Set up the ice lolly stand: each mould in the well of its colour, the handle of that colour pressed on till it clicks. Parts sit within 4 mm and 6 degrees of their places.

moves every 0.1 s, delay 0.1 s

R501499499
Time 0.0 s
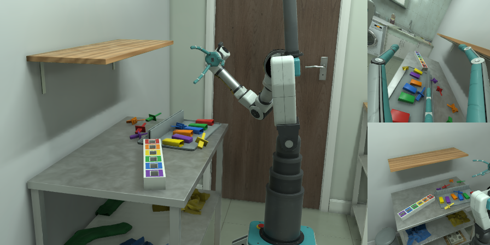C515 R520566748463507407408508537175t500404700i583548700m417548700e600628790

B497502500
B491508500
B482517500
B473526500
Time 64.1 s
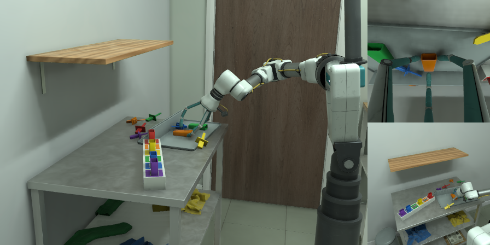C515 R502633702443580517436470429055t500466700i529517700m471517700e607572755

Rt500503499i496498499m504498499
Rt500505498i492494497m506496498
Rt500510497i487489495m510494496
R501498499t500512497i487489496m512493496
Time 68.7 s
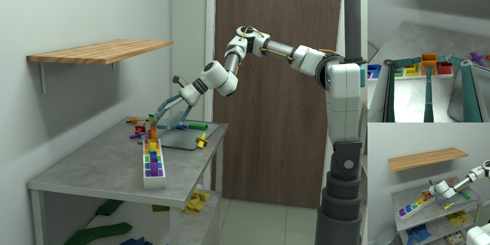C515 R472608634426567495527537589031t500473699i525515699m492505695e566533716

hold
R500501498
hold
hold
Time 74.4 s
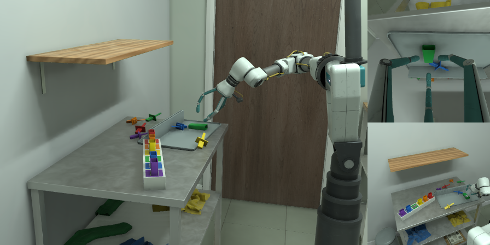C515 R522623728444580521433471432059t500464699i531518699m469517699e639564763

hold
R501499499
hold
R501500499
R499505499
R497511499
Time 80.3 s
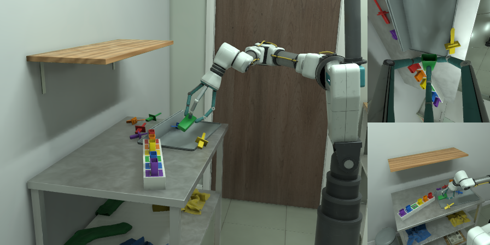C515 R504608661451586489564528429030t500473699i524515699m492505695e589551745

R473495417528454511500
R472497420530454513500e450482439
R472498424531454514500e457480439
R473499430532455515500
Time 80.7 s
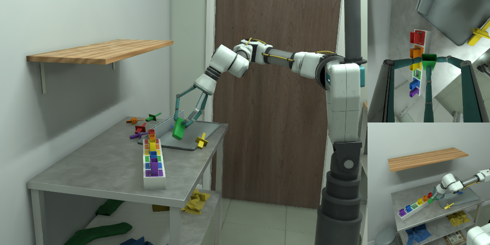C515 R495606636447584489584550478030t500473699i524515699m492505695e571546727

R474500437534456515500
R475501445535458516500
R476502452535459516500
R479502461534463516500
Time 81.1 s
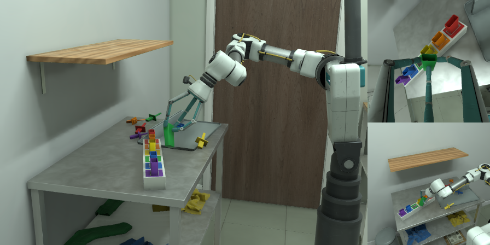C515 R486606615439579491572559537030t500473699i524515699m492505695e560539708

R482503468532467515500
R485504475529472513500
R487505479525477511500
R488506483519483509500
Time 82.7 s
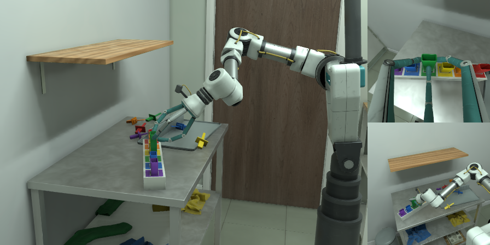C515 R475609600425566493522534591030t500473699i524515699m492505695e554534688

R500499499
hold
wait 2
R500504499500501502500
R500510500499501503500
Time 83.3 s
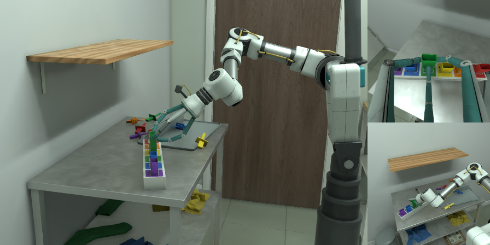C515 R475610600425566493522534591030t500473699i524515699m492505695e554534689

R500515500499501503500
R500517500
R501517499499500502500
R501519499
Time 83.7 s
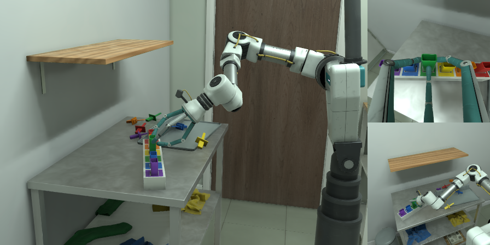C515 R474614601424564493522536591030t500473699i524515699m492505695e554537689

R501518499
R501517499t499512498i490483495
R501514499
R501511498
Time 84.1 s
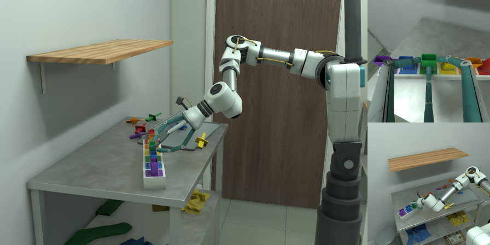C515 R474620601423563493522537590031t500472699i525515699m492505695e553542688

R501507499
R501504499
hold
hold
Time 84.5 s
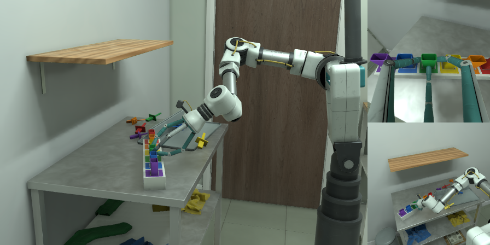C515 R474622600423563493522537590031t500472699i525515699m492505695e552544688

hold
R501498499t499509498i491489497
R501497499t500503499i497496499
Rt500499500i501500500
Rt500499500i501500500m499501500
Rt500498500i502500500m498501500
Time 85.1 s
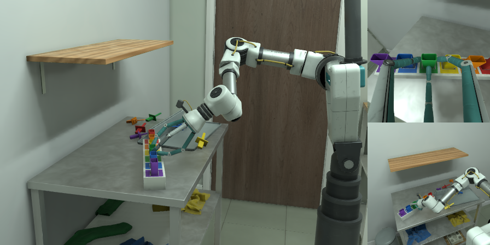C515 R474622600423563493522537590033t500471699i526516699m492505695e552543688

R500498499t500498500i502501500m497502500
R501497499t500495500i504502500m492504501
R501493499m485508503
R504485499t500499500i501500500m486508503
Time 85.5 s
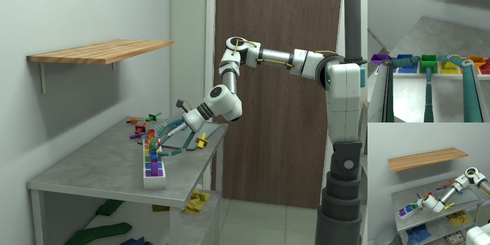C515 R474622600423563493522537590043t500466699i529517699m486508696e552543688

R508476500501500499500i499499500m490506503
R515466504502501496500m495503502
R520459509503504493500
R523463515506508486500
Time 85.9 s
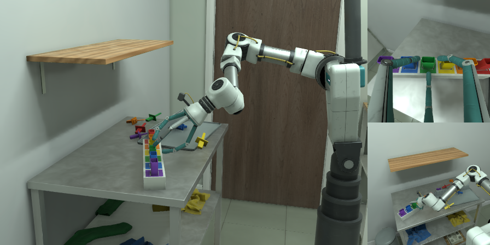C515 R477615601424565494523535591053t500467699i529517699m473516699e553539689

R523471519508513480500
R524481523510517475500
R525488527511521474500
R528494533512524475500m499501500
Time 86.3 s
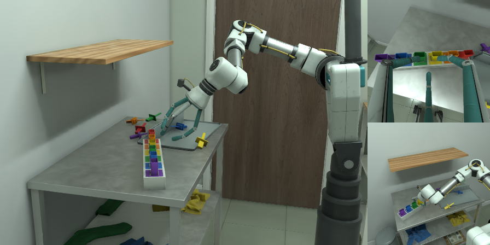C515 R484607609439579509541522589053t500467699i529517700m472516700e557526687

R530499537513527477500
R532503541514530480500e499494477
R533507545515532483500e498498479
R533512547516534488500e497501479
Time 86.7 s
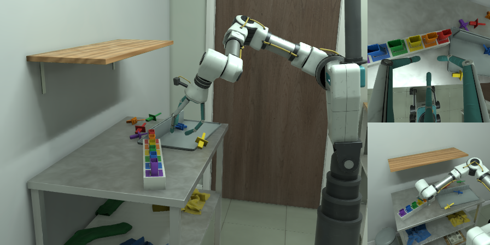C515 R495607623465587534567498574054t500467699i529517700m471517700e557521680

R532515548517536492500t500502500i498499500m502498500e495506479
R530519546519537497500t500505500i496497500m504497500e494511479
R528521544521537501500i496497500m504497500e492517478
R524523538522535504500t500505500i496497500m505498500e491521474
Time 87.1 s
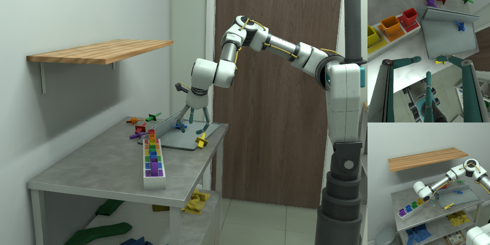C515 R506612639490581558589481542047t500470699i526515699m474515700e556522674

R520523533521532507500t500500501i499500500m501500500e491521474
R516522526520527509500t500504499i494497498m506497498
R514522522517522509500t500502500i498499500m502499500
R511523517513516507500t500504499i496498499m504498499
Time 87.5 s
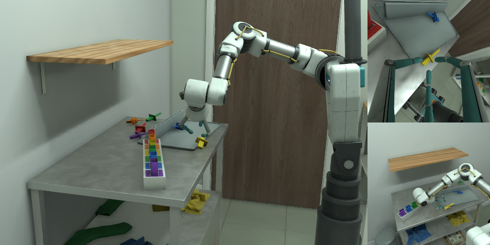C515 R513619651508566574598483506037t500474699i521512698m479512698e554528667

R508522514509510505500t500508498i492495498m508495498
R505515509t500500501i501500501m499500501
hold
R502502501501501501500t500496501
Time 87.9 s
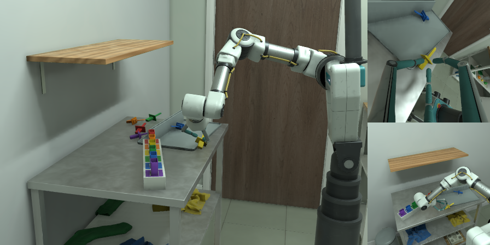C515 R516625656513560579599488493030t500478699i519510699m482510699e552534664

Ri501501500m498501500
hold
hold
R500506501
R501512502
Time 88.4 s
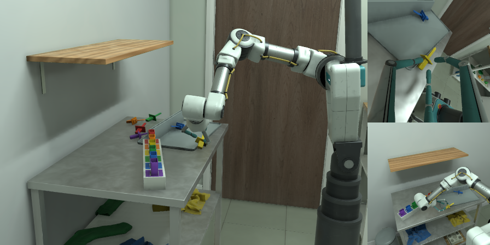C515 R516625656513559580599488492036t500476699i521512699m479512699e552534664

R501517504
R501518505
R501517504e497512500
R501514504500500500500e498508498
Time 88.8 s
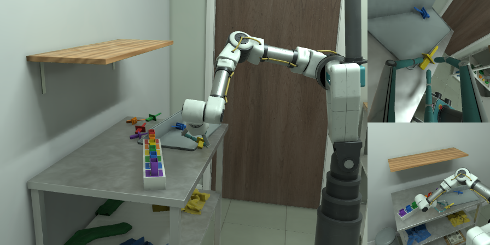C515 R516629657513559579599488492036t500476699i521512699m479512699e551537664

R502512503e498508499
R502508502e499505500
R502505501
R501502500
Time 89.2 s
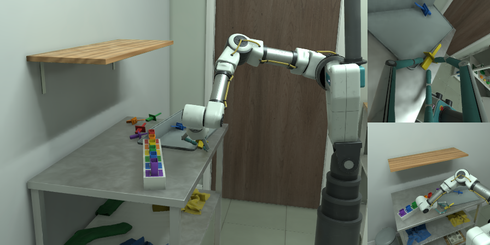C515 R516634659513559579599488492036t500476699i521512699m479512699e551539664

hold
Rt500502500i498499500m502499500
Rt500508500i493496500m506496500
Rt500512500i490494500m510494500
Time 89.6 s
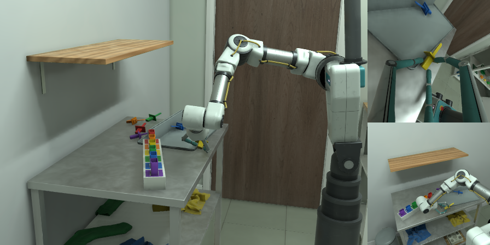C515 R516635659513559579599488492033t500477699i520511699m481512699e551539664

Rt500500499i498499500m500499500
Rt500503498i492495497m505497498
Rt500505497i490494495m508494496
Rt500505499i491495497m506496497
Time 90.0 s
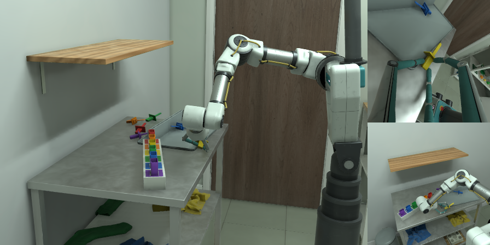C515 R516634659513559580599488492027t500481699i519511700m484510699e551539664

R500495498t500506499i493496498m507494498
R500490496t500508498i496498499m506493498
R500482494t500505499i500500501m503494499
R500478492
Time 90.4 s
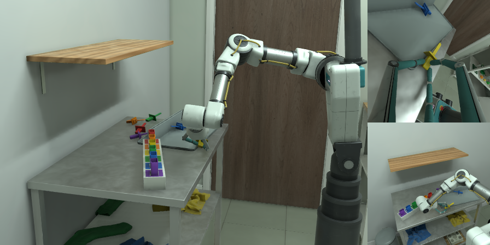C515 R516633659513559579599488492017t500482699i508505696m487511699e551539664

R500476492i502501501
R500477493
R500484495
hold
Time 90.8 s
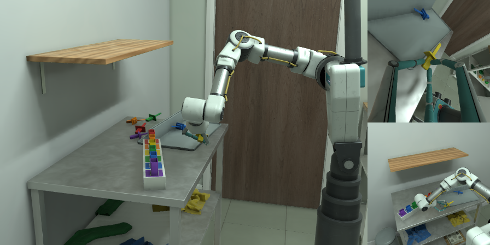C515 R516627657513559579599488492019t500482699i510506698m486510699e551536664

hold
R501497498
hold
Rm503493499
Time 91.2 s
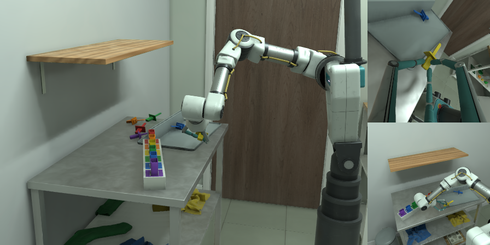C515 R516625656513559579599488492019t500482699i510506698m486510699e552535664

R501499499
hold
R499495498499500501500
R496487495498500503500
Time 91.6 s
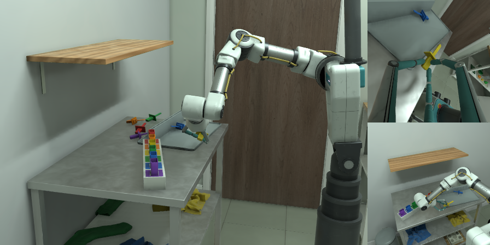C515 R516625656513559579599488492019t500482699i510506698m484510700e552534664

R492480491495501508500
R490477488491502513500
R487475486486504519500e510470519
R484474484481505524500e513465527
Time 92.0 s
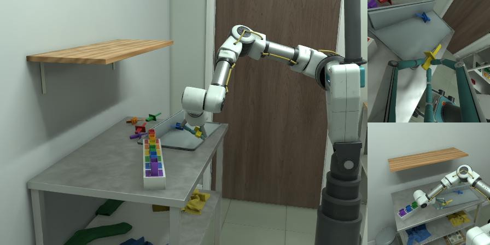C515 R513620653509565575600496491019t500482699i510506698m484510700e553531665

R480473481477506528500e515465533
R477472478475507529500e515471537
R474471476473508528500e515476538
R472470474472509527500e515480537
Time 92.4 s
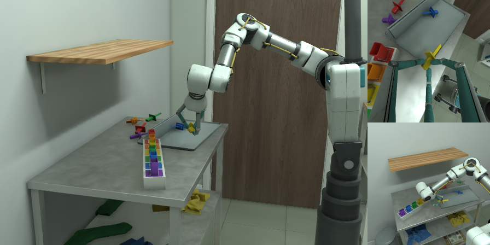C515 R505614647492581558596522483020t500482699i510506698m484510700e557520674

R471470473471509526500
R470471472471509526500m505495498
R469472472470509525500
R469473473469509523500
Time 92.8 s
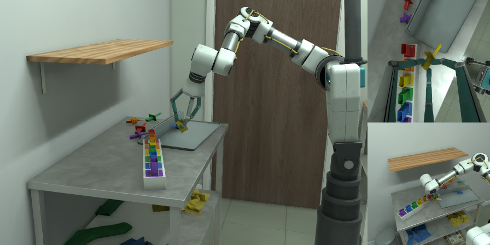C515 R495606637472590533584540464019t500482699i510506698m485510699e562514686

R470474473468509522500
R472476475467509521500e509512541
R474479477466509520500e508517540
R476482479466508519500i499499499m506494497
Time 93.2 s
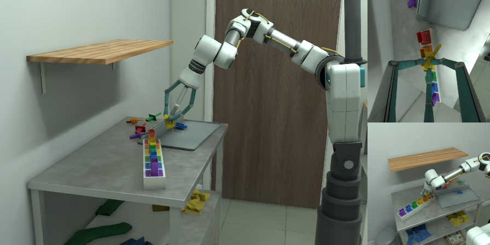C515 R484598627452588506570542442019t500482699i510506698m485510699e565515698

R480486482467507518500
R484490485469506516500m505494498
R488494488471505514500t500507498i498499500m505492498
R491497491475504511500t500508497i497498499m507491497
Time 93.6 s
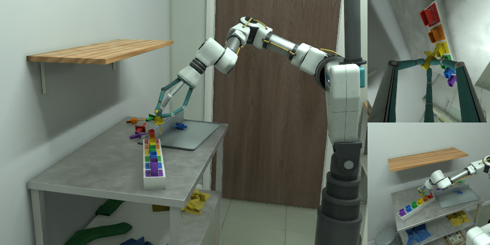C515 R476593620437575482557530424018t500482699i509505697m486510699e567523710

R493501493479503509500t500507498i499500500m505492498
R494504494484502507500t500504499i502502501m503493499
R496505495490501505500i503502501
Rm504493498
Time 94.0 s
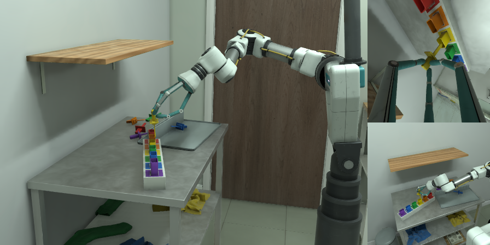C515 R473593618429564469552518416018t500482699i508505697m485510699e568536719

R499501497497500502500
hold
hold
R501499499500500500500
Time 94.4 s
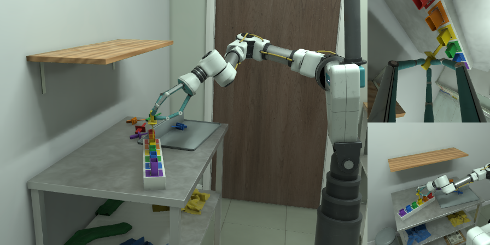C515 R472593617428561467552515416019t500482699i510506697m485510699e567540721

hold
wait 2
R501504499503497503500
R501510500505495505500
R501518500
